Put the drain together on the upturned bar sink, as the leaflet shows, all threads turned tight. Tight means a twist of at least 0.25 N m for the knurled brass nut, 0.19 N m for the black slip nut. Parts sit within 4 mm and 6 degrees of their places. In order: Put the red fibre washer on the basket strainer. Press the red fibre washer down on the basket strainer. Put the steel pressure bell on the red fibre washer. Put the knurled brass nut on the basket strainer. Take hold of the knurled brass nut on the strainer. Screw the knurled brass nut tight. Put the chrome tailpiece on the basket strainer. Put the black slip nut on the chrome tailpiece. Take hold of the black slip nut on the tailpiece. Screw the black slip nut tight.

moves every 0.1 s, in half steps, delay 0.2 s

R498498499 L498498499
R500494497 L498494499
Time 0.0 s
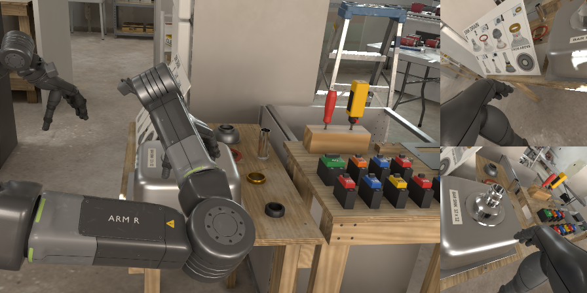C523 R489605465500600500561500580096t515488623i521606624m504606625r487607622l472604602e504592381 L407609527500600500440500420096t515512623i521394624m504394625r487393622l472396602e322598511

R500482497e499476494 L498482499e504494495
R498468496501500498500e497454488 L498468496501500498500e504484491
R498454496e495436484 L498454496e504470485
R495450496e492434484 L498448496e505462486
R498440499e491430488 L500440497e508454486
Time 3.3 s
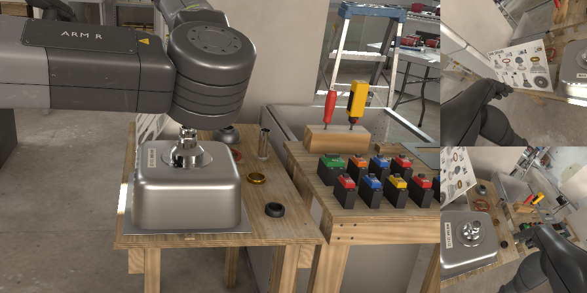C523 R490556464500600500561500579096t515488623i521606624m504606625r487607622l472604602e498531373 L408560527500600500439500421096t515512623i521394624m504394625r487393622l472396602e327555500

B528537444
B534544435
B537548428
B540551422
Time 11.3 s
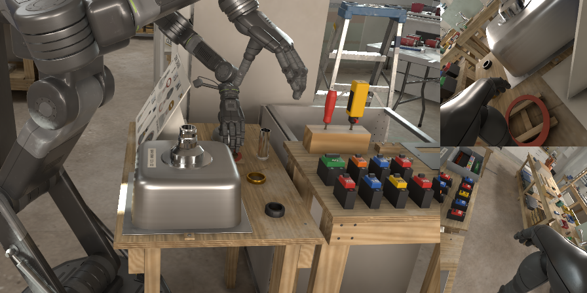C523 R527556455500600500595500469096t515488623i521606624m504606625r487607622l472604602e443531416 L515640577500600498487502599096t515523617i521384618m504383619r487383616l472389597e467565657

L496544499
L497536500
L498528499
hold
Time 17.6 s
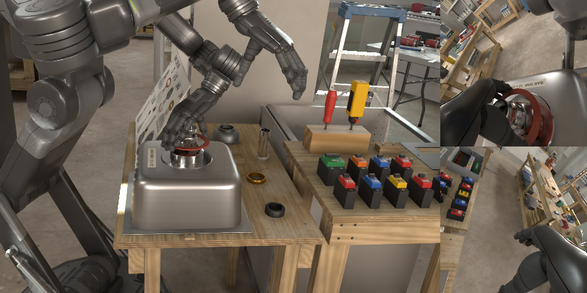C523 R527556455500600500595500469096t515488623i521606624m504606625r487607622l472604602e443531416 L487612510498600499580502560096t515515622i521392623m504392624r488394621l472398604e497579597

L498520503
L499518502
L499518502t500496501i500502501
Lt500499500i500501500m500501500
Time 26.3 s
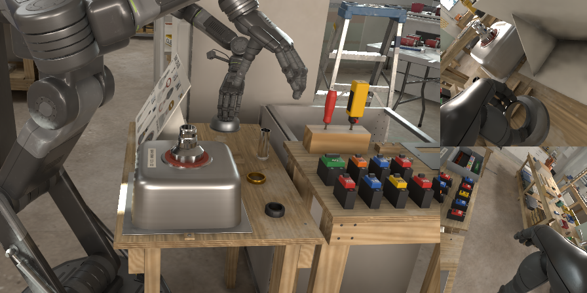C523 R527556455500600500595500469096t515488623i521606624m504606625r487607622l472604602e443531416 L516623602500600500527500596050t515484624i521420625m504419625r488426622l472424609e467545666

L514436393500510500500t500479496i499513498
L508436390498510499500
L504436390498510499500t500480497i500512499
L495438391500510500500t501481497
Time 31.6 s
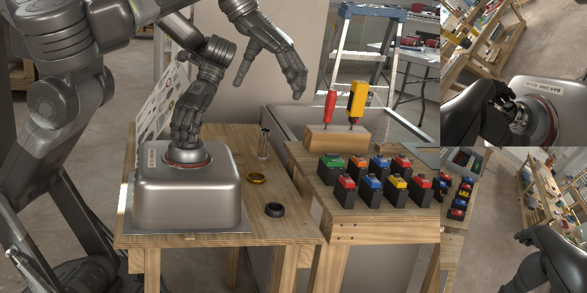C523 R527556455500600500595500469096t515488623i521606624m504606625r487607622l472604602e443531416 L488604509500600499553500585071t515496625i521411626m504410626r488411622l472409608e499576602

L563436546500494500500
L582478560502494501500
L593512566502494501500l500501501
L595540567500494500500
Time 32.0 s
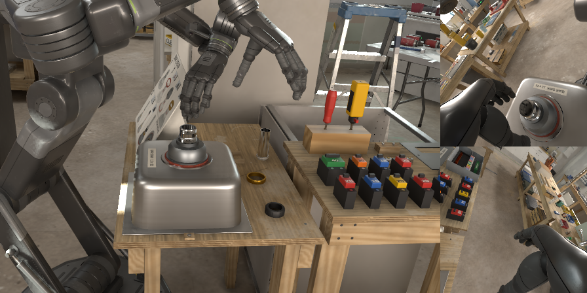C523 R527556455500600500595500469096t515488623i521606624m504606625r487607622l472604602e443530416 L495588513500600499551500586074t515497625i521409626m504409625r488409622l473408608e504568604

L590556564500492500500l500500501
L585570560501492498500l500499500
L580578556501492498500
L574586551501494498500
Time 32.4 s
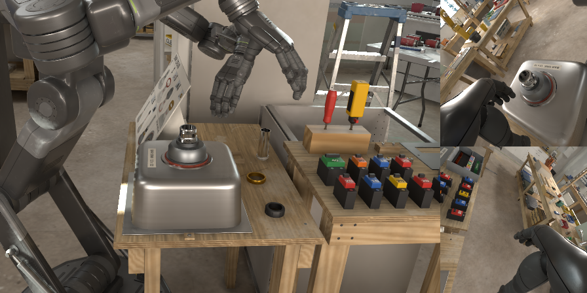C523 R527556455500600500595500469096t515488623i521606624m504606625r487607622l472604602e443531416 L513593526500600499548501588074t515497625i521409626m504409625r488409622l473409608e502567615

L568590547500494500500
L560598541500494500500l500499500
L552602537501492498500
L543610533501494498500
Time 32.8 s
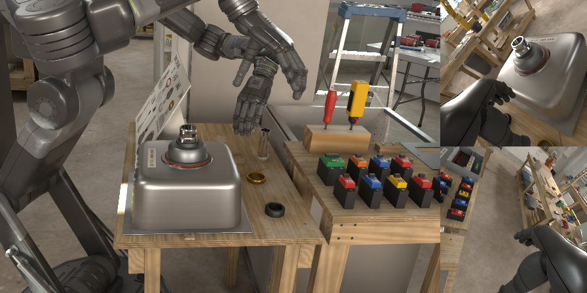C523 R527556455500600500595500469096t515488623i521606624m504606625r487607622l472604602e443531416 L528610536499600500543500590074t515497625i521409626m504409625r488409622l473407608e499570620

L533606526500494497500
L519594515
L508568506
L502536501
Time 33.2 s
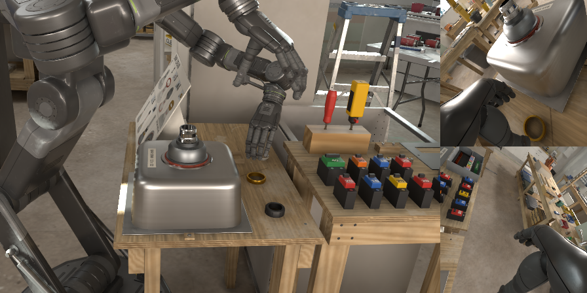C523 R527556455500600500595500469096t515488623i521606624m504606625r487607622l472604602e443531416 L537631543499600500539500592074t515497625i521409626m504409625r488409622l473408608e496575617

hold
L499500502
hold
hold
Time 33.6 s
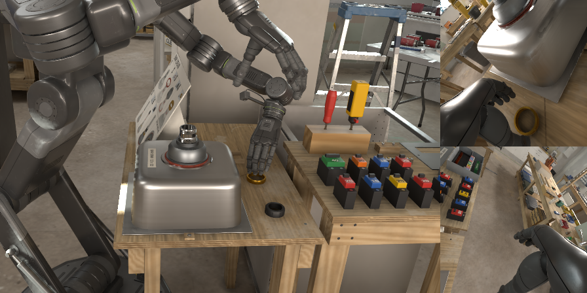C523 R527556455500600500595500469096t515488623i521606624m504606625r487607622l472604602e443530416 L538640543500600500539500592074t515497625i521409626m504409625r488409622l473408608e494577614

L499512502500498500500
L500528503
L500538503
L500538500
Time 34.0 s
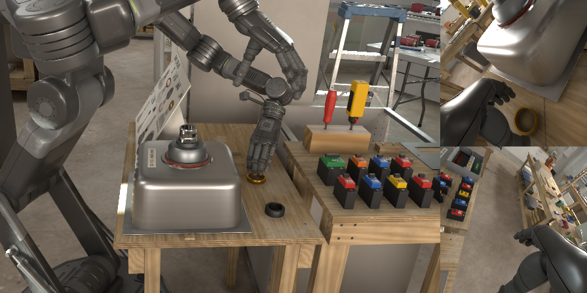C523 R527556455500600500595500469096t515488623i521606624m504606625r487607622l472604602e443530416 L538641544500600500538500592074t515497625i521409626m504409625r488409622l473408608e494578614

L499532502
L497526500
hold
L498502499500500500500
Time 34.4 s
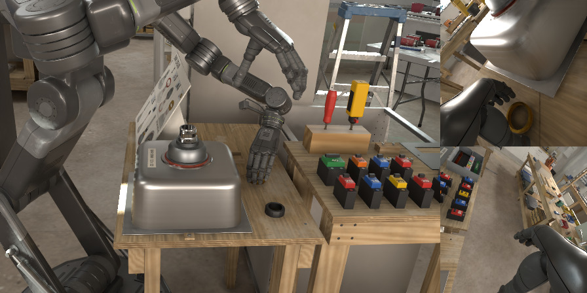C523 R527556455500600500595500469096t515488623i521606624m504606625r487607622l472604602e443531416 L538648544500600500538500593074t515497625i521409626m504409625r488409622l473408608e493580611

hold
L499500502t500496500i500504500m500506500r500505500l500506501
Lt500490500i500510500m500511500r500511500l500511501
Lt500490500i500511500m500512500r500512500l500510500
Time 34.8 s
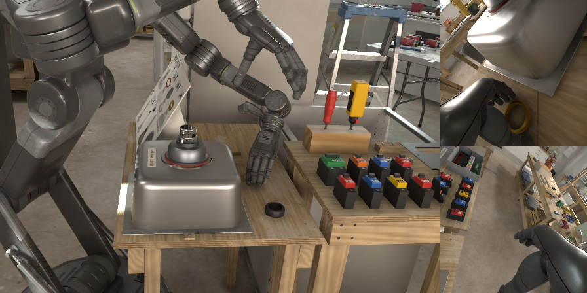C523 R527556455500600500595500469096t515488623i521606624m504606625r487607622l472604602e443530416 L538650544500600500538500593073t515497625i521409626m504409625r488409622l473408608e493580610

Lt500490500i500509500m500505500r500505500
Lt500497500m500505500r500504500
Lt500502500i500500499m500501500r500503500l499501500
Lt500493499i500504499m500503499r500505500l500503500
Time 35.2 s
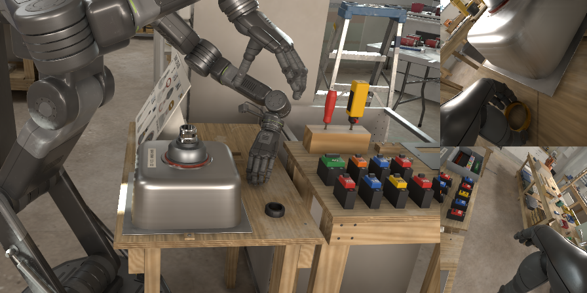C523 R527556455500600500595500469096t515488623i521606624m504606625r487607622l472604602e443531416 L538650544500600500538500593054t515488625i521420626m504419625r488420622l473420609e493580610

Lt501483498i500508499m500504499
Lt501477496i500511499m500506499
hold
Lt502478496i499514498m500509498r500503500l500503500
Lt501481497i499513499m500509499
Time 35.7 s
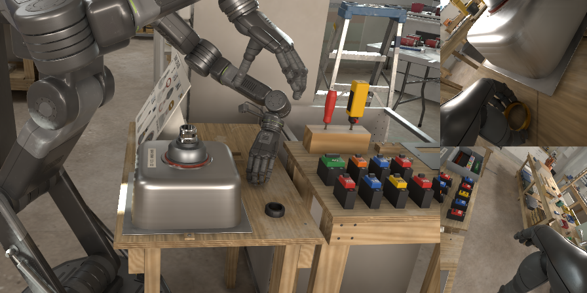C523 R527556455500600500595500469096t515488623i521606624m504606625r487607622l472604602e443531416 L538650544500600500538500593051t515486624i521421625m504420625r488425622l473423609e493580610

Lt501483498i499512499
Lt501484498i500511499m501508499
Lt501485498i500510499m501507499
L499496502t500487498i500508499m501506499
L499482502500496500500t500489499i499507499m500505499
L499460502500492500500t500489499
L498426499500478500500t500489499i499506499e501480548
